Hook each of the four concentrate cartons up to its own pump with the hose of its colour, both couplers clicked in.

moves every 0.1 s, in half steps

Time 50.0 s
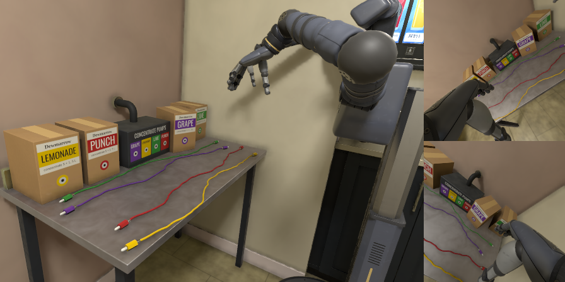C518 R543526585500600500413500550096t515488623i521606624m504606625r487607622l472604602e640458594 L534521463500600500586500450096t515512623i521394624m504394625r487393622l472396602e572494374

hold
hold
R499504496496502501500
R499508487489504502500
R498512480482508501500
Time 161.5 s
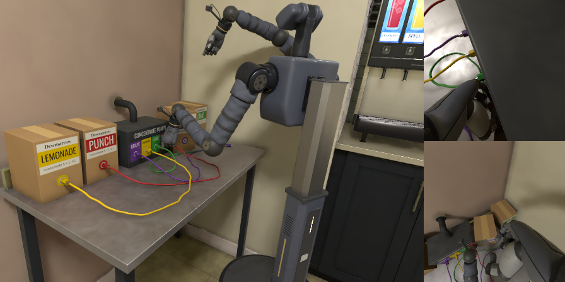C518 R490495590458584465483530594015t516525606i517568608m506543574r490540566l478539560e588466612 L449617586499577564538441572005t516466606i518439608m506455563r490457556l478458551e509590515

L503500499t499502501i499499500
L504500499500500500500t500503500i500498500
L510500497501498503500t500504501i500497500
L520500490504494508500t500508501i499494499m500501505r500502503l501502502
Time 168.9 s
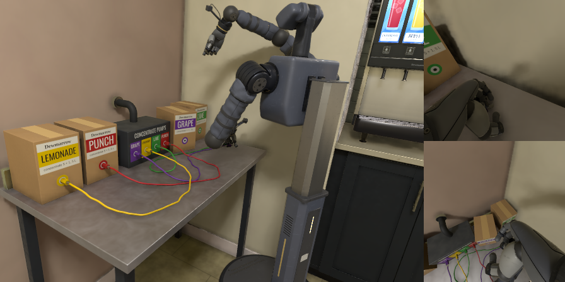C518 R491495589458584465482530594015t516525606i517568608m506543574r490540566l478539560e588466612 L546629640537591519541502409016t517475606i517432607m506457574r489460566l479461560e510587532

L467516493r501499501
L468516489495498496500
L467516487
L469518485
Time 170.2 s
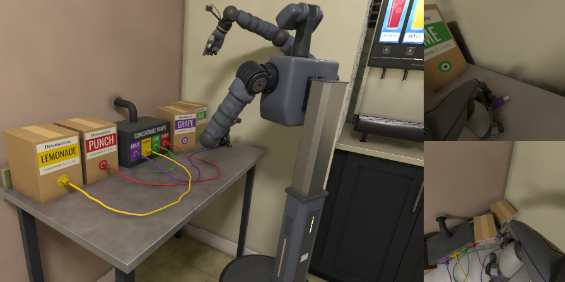C518 R491495589458584465482530594015t516525606i517568608m506543574r490540566l478539560e588466612 L536629637538591519541502409016t517475606i518432607m506457574r491459567l479461560e504586528

L480510489r499500499
L474508489i498498501
L473508491
L479502493499494496500e486494491
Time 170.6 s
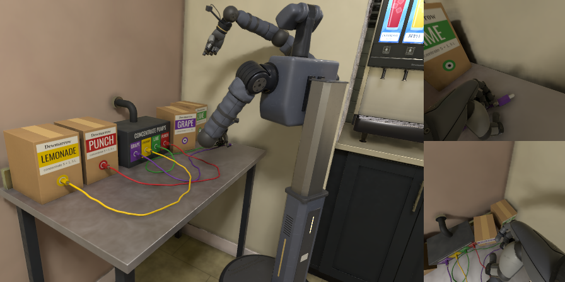C518 R491495590458584465482530594015t516525606i517568608m506543574r490540566l478539560e588466612 L533629636538591518541501409016t517475606i517431608m506457574r490459566l479461560e502585527

L487496496500490494500e495500490
L499490502501488492500e509506492
L513484506503486492500e520510498
L521488512i500501499
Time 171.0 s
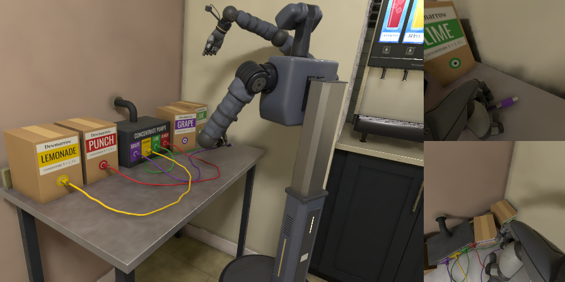C518 R490495590458584465483530594015t516525606i517568608m506543574r490540566l478539560e588466612 L532627636540589522549500413017t517475606i517430609m506457574r490459566l479461560e503586525

L528498516501496498500i500502499
L526506515
L520514511
L511520506
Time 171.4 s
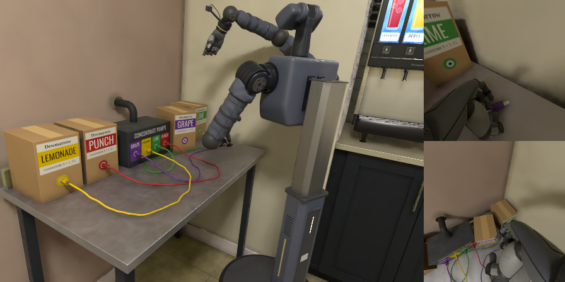C518 R490495590458584465483530594015t516525606i517568608m506543574r490540566l478539560e588466612 L537628639541588523550500413016t517475606i517431608m506457574r490459566l479461560e507587528

L502522501
L499522497
L499522496r501500501
hold
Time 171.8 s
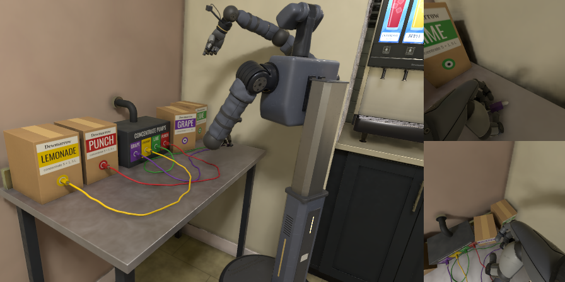C518 R491495589458584465482530594015t516525606i517568608m506543574r490540566l478539560e588466612 L537629639539589525550502413016t517475606i517431608m506457574r489460566l478461560e508587529

L499522497r501500501
hold
hold
L499518496492500504500
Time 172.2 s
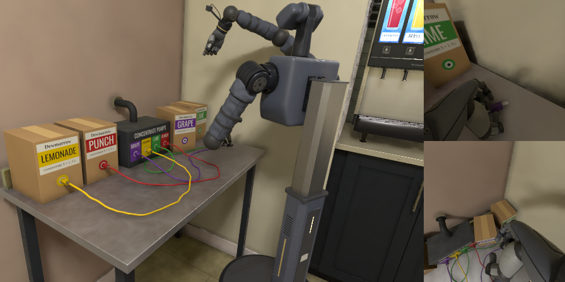C518 R491495589458584465482530594015t516525606i517568608m506543574r490540566l478539560e588466612 L537629640538589524550502413016t517475606i517431608m506457574r490460566l479461560e508587529

L501516496487502513500
L501512498483502518500r500499501
L502508494483502518500r500499501
L506504487490502511500
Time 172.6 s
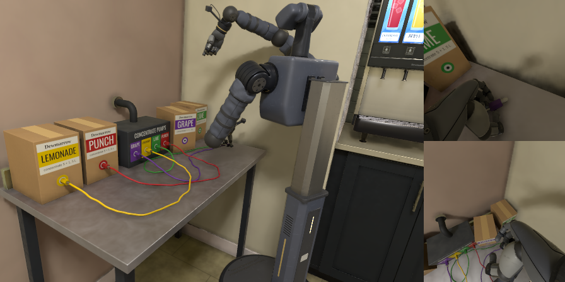C518 R490495590458584465483530594015t516525606i517568608m506543574r490540566l478539560e588466612 L537630638525596514548500412016t517475606i517431608m506457574r490459567l479461560e510587533

L511502479
L513502473501500498500
L513502473502500494500r500500499
L510504478507500485500e488504468
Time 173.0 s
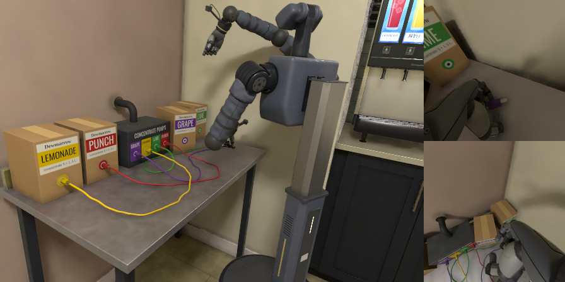C518 R490495590458584465482530594015t516525606i517568608m506543574r490540566l478539560e588466612 L540630633528595515548500412016t517475606i517431608m506457574r490459567l479461560e510588529

L506506483512500479500
L503506486512500479500
L502502488511500480500
L503502492506500487500
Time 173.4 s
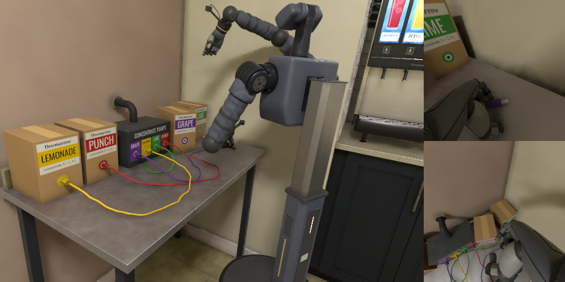C518 R490495590458584465483530594015t516525606i517568608m506543574r490540566l478539560e588466612 L541631631541588523548500412016t517475606i517431608m506457574r490459566l479461560e508589522

L501502496504500495500
Lm500500501
Lr500501500
hold
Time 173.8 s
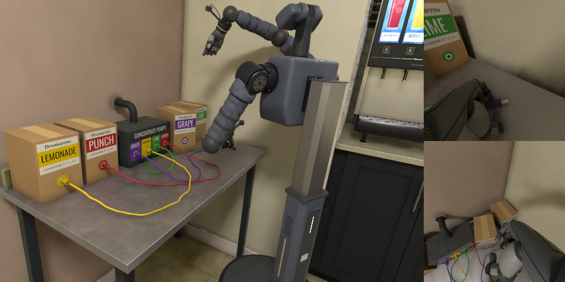C518 R490495590458584465483530594015t516525606i517568608m506543574r490540566l478539560e588466612 L541631631542588524548501412016t517475606i517431608m506457574r490460566l479461560e508589520

hold
L499504502498506499500m499499501
L498504506498512499500t501496500m500499501
L498504506500512500500m500500501
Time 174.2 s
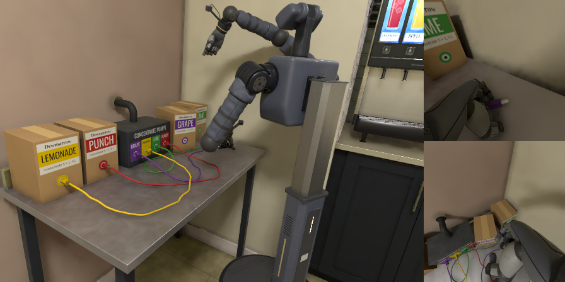C518 R490495590458584465483530594015t516525606i517568608m506543574r490540566l478539560e588466612 L541631631543588521544500410015t517474606i517431608m506457573r490460566l479461560e506588522

L496504505500510500500t501496500
L497502503500506500500
L499502502t500498500
hold
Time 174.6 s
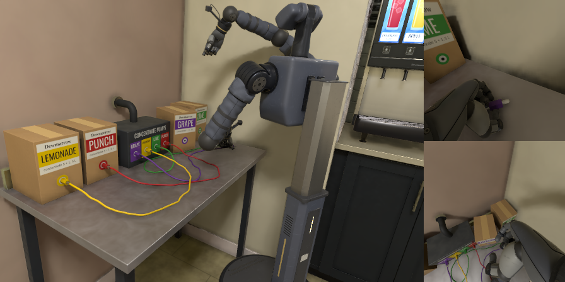C518 R490495590458584465483530594015t516525606i517568608m506543574r490540566l478539560e588466612 L541631631544588520540500408011t518470606i517431608m506457573r490460566l479461560e503587523

Lt500501500i501503499r500499500
Lt501494497i502510496m500500499r500499498l500499498
Lt501485493i503517492m500500497r500500497l501500497
Lt502479489i504520489m500500497r500500497l501500497
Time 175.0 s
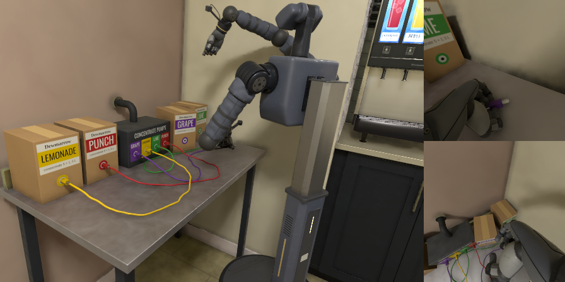C518 R490495590458584465483530594015t516525606i517568608m506543574r490540566l478539560e588466612 L541631631544588519540500408005t518467605i518438605m506457571r490460564l479461557e504587523

Lt502483492i503515493m500500497r500500497l501499497
L500500500t502480489i503517491m500500497r500500497l501500498
L500488500t502479488i503519490m500500497r500500497l500500498
L500474500500496500500m500500497r500500497l500500498
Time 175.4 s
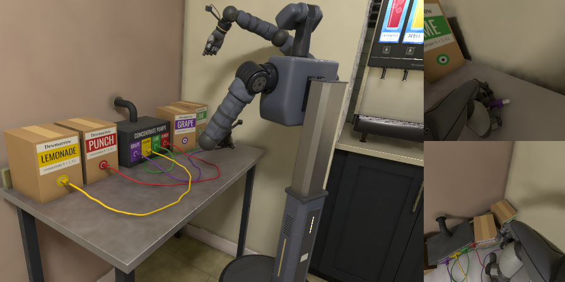C518 R490495590458584465483530594015t516525606i517568608m506543574r490540566l478539560e588466612 L541630631544588520541500409004t518466606i520437607m506457567r491460560l479460554e503586523

L496460499498488499500t502480487m500500497l500500498
L494454494499482497500i502520488m500500497r500499497l500499498
L486456487497474497500
L477466482494466498500m500499498l500499499
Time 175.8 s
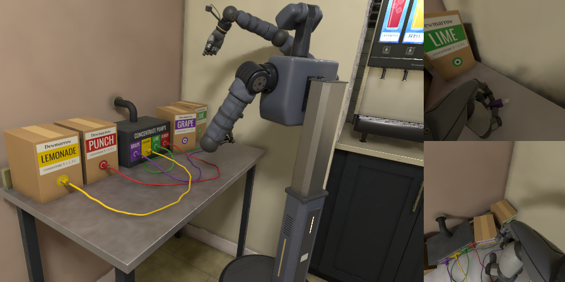C518 R490495590458584465482530594015t516525606i517568608m506543574r490540566l478539560e588466612 L538620629542587525555497417004t518465606i519437607m506457564r491459557l479459552e505588521

L472478478492464497500r499499499l500499499
L469486475491464495500e514508484
L467490472491464495500e511506485
L465494471492464493500m500499499r500499499
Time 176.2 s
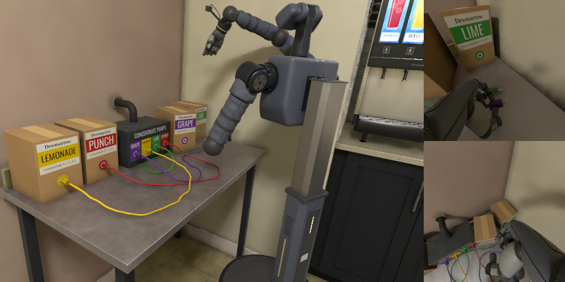C518 R490495590458584465483530594015t516525606i517568608m506543574r490540566l478539560e588466612 L531617624537588530575490435004t518466606i519437607m506456563r490458557l478459551e509590517

L465496471492466493500
L464498469492466493500
L463498471492464491500
L463498471492464491500
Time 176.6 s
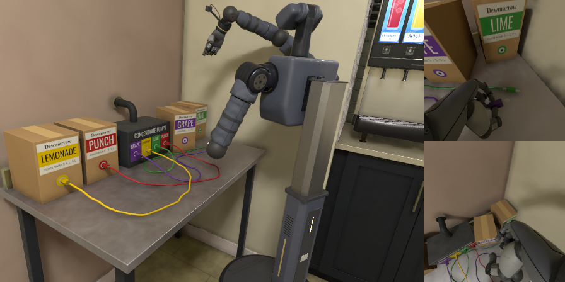C518 R490495590458584465483530594015t516525606i517568608m506543574r490540566l478539560e588466612 L523617618535587535589482458005t518466606i519437607m506455562r490458556l478459551e513592513

L463498471492466491500
L464498469495466490500
L464500469495466490500e508504488
L463498471495464490500e507504492
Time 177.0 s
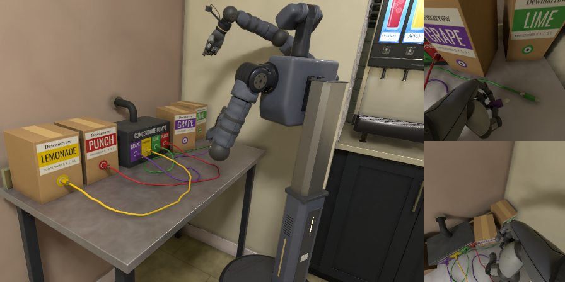C518 R490495590458584465483530594015t516525606i517568608m506543574r490540566l478539560e588466612 L516617612532586540594474480005t518466606i519437607m506455562r490458556l478459551e516593510

L462498470498464489500
L463498471498466489500
L463498471498466489500
L463498471498464489500
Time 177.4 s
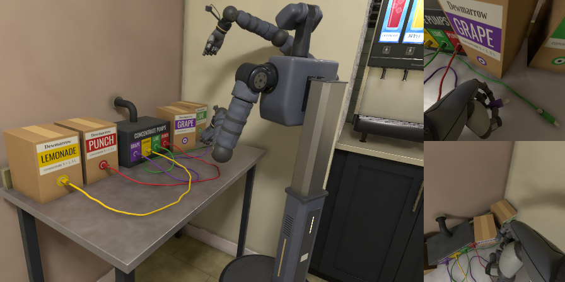C518 R490495590458584465483530594015t516525606i517568608m506543574r490540566l478539560e588466612 L506616605527584547593465509005t518466606i519437607m506455562r490458556l478459551e519594508

L464500469499464489500
L463498471501466490500
L463498471501466490500
L463498471501464490500e508502494
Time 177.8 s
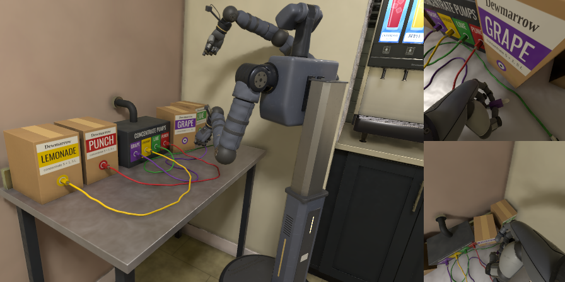C518 R490495590458584465483530594015t516525606i517568608m506543574r490540566l478539560e588466612 L498615598521581554584457533005t518466606i519437607m506455562r490458556l478459551e522595507

L463498471502464488500
L462498470504466489500
L461498472505466491500e498500493
L460498476503466491500e482496492
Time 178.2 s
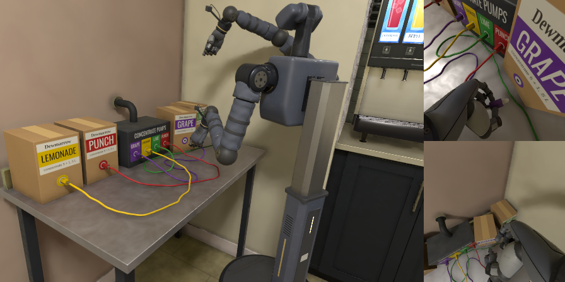C518 R490495590458584465483530594015t516525606i517568608m506543574r490540566l478539560e588466612 L490615593513579560571450549005t518466606i519437607m506455562r490458556l478459551e523595505

L463498483503472492500e484496499
L471500492504480495500
L484500499503488497500
L494498500
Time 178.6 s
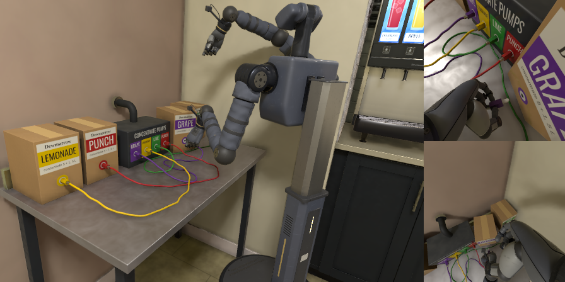C518 R490495590458584465483530594015t516525606i517568608m506543574r490540566l478539560e588466612 L483615591507576564560445559005t518466606i519437607m506455562r490458556l478459551e522595506

hold
hold
hold
L492506512490504505500
L484510522482506509500
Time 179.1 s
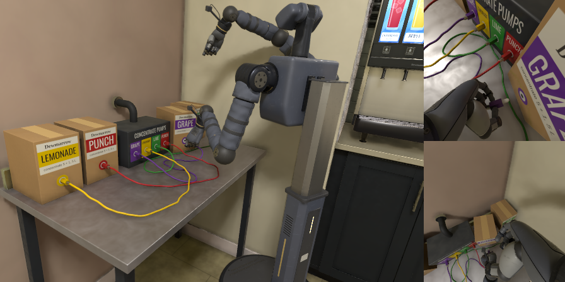C518 R490495590458584465483530594015t516525606i517568608m506543574r490540566l478539560e588466612 L483615592506578562561448560005t518466606i519437607m506455562r490458556l478459551e521595507

L478508526482504509500
L481506525487504508500
L484504522492502504500
L486500516497500501500
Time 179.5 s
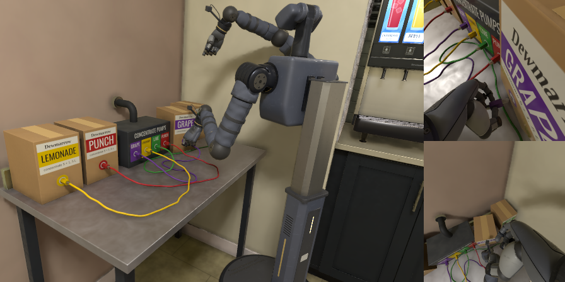C518 R490495590458584465483530594015t516525606i517568608m506543574r490540566l478539560e588466612 L478617597504584553565457563005t518466606i519437607m506455562r490458556l478459551e516593515

L487498514
L489498515
L489500513500502500500
L489498515t501481488i503521487r500499500
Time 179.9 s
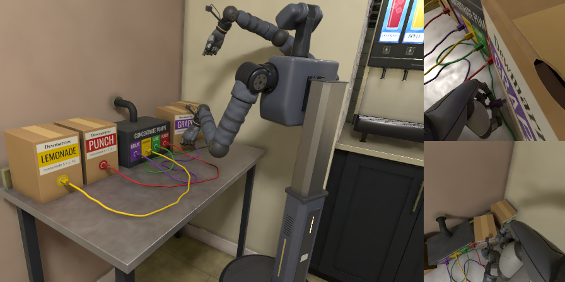C518 R490495589458584465482530594015t516525606i517568608m506543574r490540566l478539560e588466612 L476617600504585553565458563005t518465606i519437607m506455562r490458556l478459551e515592518

hold
L496498507
hold
hold
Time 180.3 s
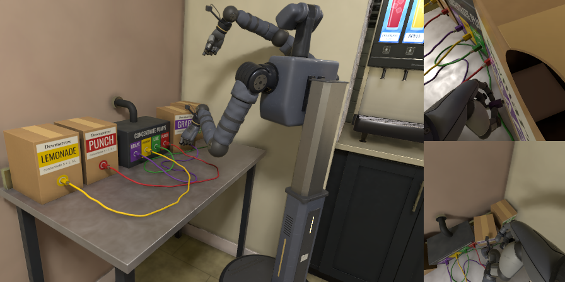C518 R490495589458584465482530594015t516525606i517568608m506543574r490540566l478539560e588466612 L475617600504585553565458563005t517465606i519437607m506455562r490457556l478459551e514592519

hold
L492496516499502497500
L487494525496502494500e480488529
L488492523495502496500
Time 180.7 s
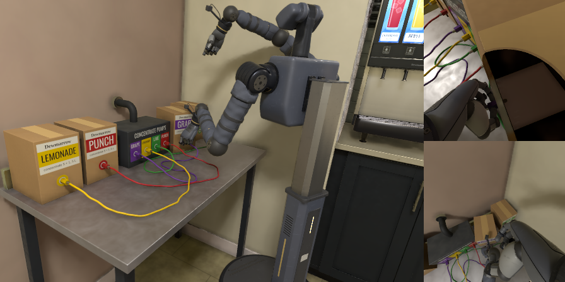C518 R491495589458584465482530594015t516525606i517568608m506543574r490540566l478539560e588466612 L475617601506586551565458563004t514464605i519437608m506455562r490457556l478459551e513591521

L489494520t506482489i503521485
hold
hold
hold
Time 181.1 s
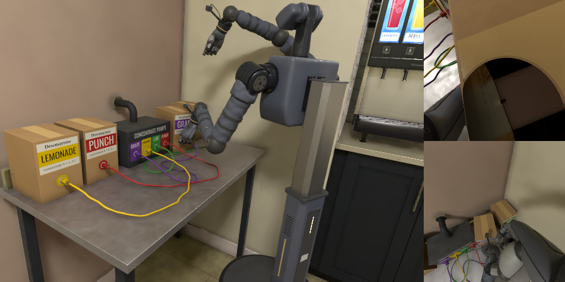C518 R490495590458584465483530594015t516525606i517568608m506543574r490540566l478539560e588466612 L474616603507586550565458564004t513465605i518437608m506455562r490457556l478459551e512590523

hold
L499500504t505486493i503517489
L502502501t502495498i501506497
L502500501t499501500i499499500
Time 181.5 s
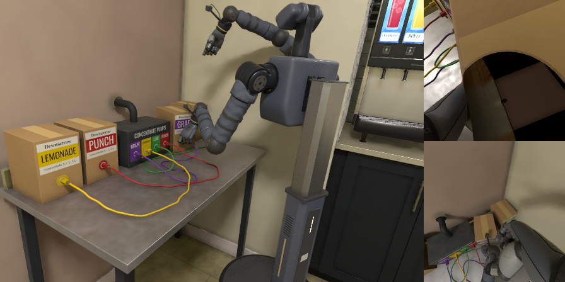C518 R490495589458584465483530594015t516525606i517568608m506543574r490540566l478539560e588466612 L474617602507586550565458564004t515465605i521437608m506455562r490457556l478459551e512590523

L502500501t498502500i498498500
L505500497502500501500t499504501i499497500
L506502494503498503500t499505500i499496500
L513500486506496506500t501507502i498496500m500501505r500502503l500501501
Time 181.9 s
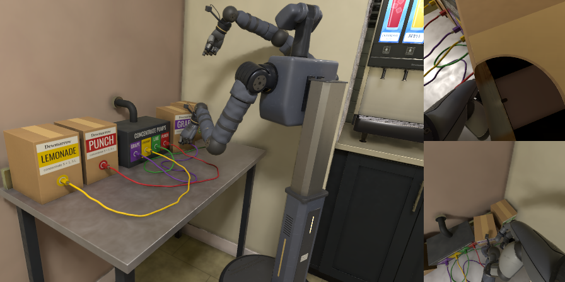C518 R490495590458584465483530594015t516525606i517568608m506543574r490540566l478539560e588466612 L474617602505586551565458563010t513469606i518433608m506455562r490457556l478459551e513591521

L520498479508496507500t503505501i499498500m500502507r500503504l500502505
L517500482505496504500m500501508r500502506l500501504
L508500490t502502500m500500506l500501503
Lm500500505l501500502
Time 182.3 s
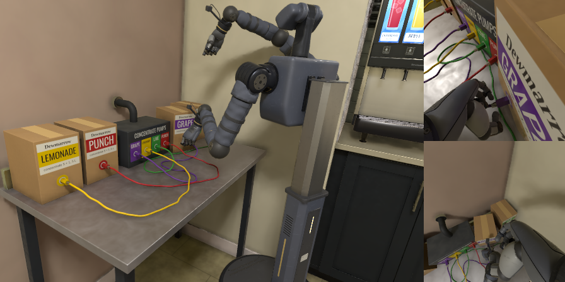C518 R490495590458584465483530594015t516525606i517568608m506543574r490540566l478539560e588466612 L477616599501584555565458563015t516474607i517431608m506456571r490460562l478460556e516593517

L500502500500500500500t501501500r500500502
Lr500500502l500500502
Lr500500502l500500502
Lt501496500i501504500r500500502l500501502
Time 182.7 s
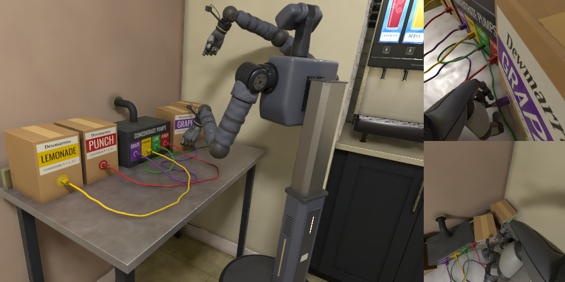C518 R490495590458584465483530594015t516525606i517568608m506543574r490540566l478539560e588466612 L477617599501584555565458563016t517475607i517431608m506457574r490460564l478461558e516593516

L501500498501500503500t501495500i501505500
L499500496504498506500i500505500
L497500495506498506500i500505500
L497498495505498504500t500499500i500505500
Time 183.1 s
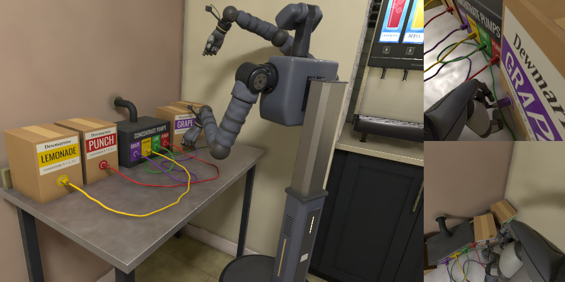C518 R490495590458584465483530594015t516525606i517568608m506543574r490540566l478539560e588466612 L477617598498582557565458563008t518470607i518437608m506457574r490460566l478461559e517593514

Lt500498500i501505500
Lt500497500i501505500
L500500500t500497500i501505500
L499500502t500497500i501505500
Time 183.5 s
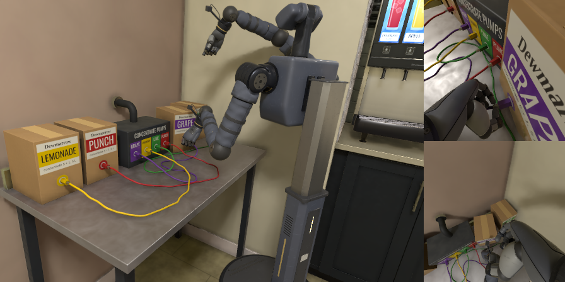C518 R490495590458584465483530594015t516525606i517568608m506543574r490540566l478539560e588466612 L477617598497582558565458563002t518467607i519443608m506457574r490460566l478461559e517593514

L492500510t500497500i500505500
L486500516500498500500t500497500i500501500
L486498516t501498498i501505497
L488500517t503489493i503513492m500500498r500500498l501499498
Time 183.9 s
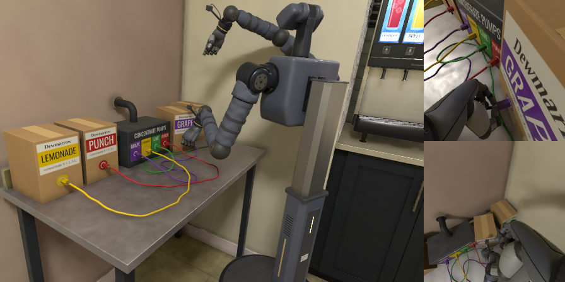C518 R491495589458584465482530594015t516525606i517568608m506543574r490540566l478539560e588466612 L476616598497582557565458564000t517465607i519444608m506457574r490460566l478461559e516593516

Lt503481488i504520486m500500497r500500497
Lt504478486i505522484m500500497l501499497
L489500513t504477485i505522483m500500497r500500497
Lm500500497r500500497l500500498
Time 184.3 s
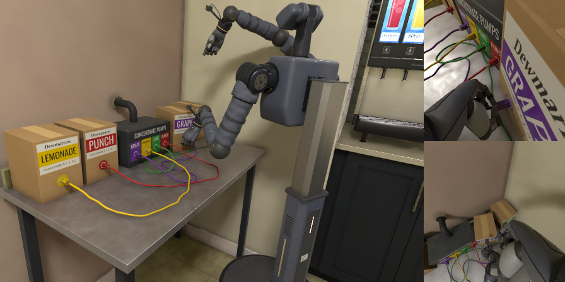C518 R491495589458584465482530594015t516525606i517568608m506543574r490540566l478539560e588466612 L475617599497582557564458564000t517465606i519445608m506457570r490460563l479460556e516593516

Lm500500497r500500497l500500498
Lm500500497r500500497l500500498
hold
Lm500500497r500499497l500499498
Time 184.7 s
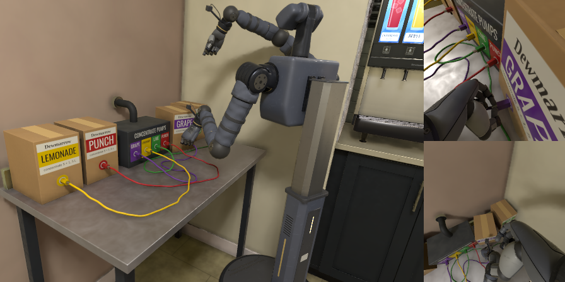C518 R491495589458584465483530594015t516525606i517568608m506543574r490540566l478539560e588466612 L475616600497582557565458564000t517465606i519445608m507456567r490460559l479460554e516593516

hold
hold
Lm500499498r499499499l500499499
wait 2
Lm500499499r500499499
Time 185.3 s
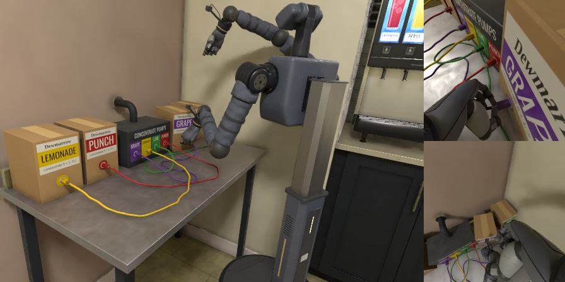C518 R490495590458584465483530594015t516525606i517568608m506543574r490540566l478539560e588466612 L474616600497582558565458564000t517465607i519445609m507456563r490458557l478458552e516593517

L499500502t503483490i504517489
L504502495t501495497i501505497m500501500
L508502490t500501500i500499500m500501501r500501500
L508500490t499502500i500497500
L506500494t499504501i499495500
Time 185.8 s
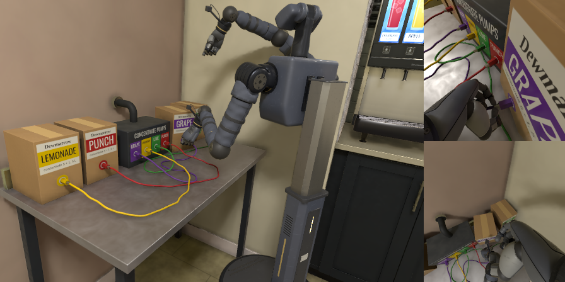C518 R490495590458584465483530594015t516525606i517568608m506543574r490540566l478539560e588466612 L475617599497582558565458563000t517466606i519445608m507456563r490458556l478458551e517593515

L503498497t500507500i499490500m500500503r500501502l500501501
L503498499t500509501i499488499m500500506r500501504l500500503
L503492499t500506500i499491499m500500506r500499505l500501504
L503486497500502500500t500502499m500500506r500500506e492498493
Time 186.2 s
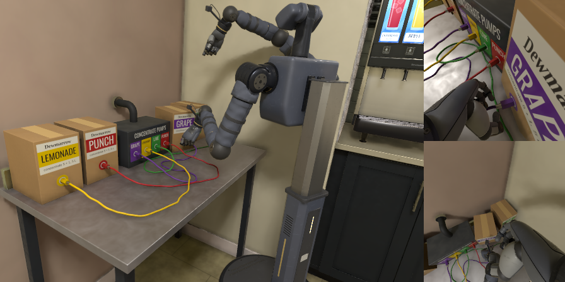C518 R490495590458584465483530594015t516525606i517568608m506543574r490540566l478539560e588466612 L476616599497582558565458564016t517475607i517432608m507456569r490459560l478459554e517593515

L509472492501510503500t500500499m500501505l501502504
L518466491501520503500r500501503
L527472494499528504500r500500502l501501503
L533482503500532506500r500500502
